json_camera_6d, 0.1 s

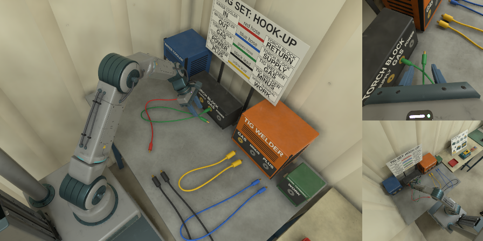R 77 -49 1141, 48 68 55, -40 73 -55, 46. Base. Camera 1852, 5 -58 -81
{"arm": {"position": [0.077, -0.049, 1.141], "rotation": [0.779, -0.047, -0.625, -0.401, 0.729, -0.555], "gripper": 0.046}, "base": [0.000, 0.000, 0.000]}

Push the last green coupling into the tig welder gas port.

{"arm": {"position": [0.082, -0.044, 1.141], "rotation": [0.771, -0.031, -0.636, -0.425, 0.719, -0.550], "gripper": 0.026}, "base": [0.000, 0.000, 0.000]}
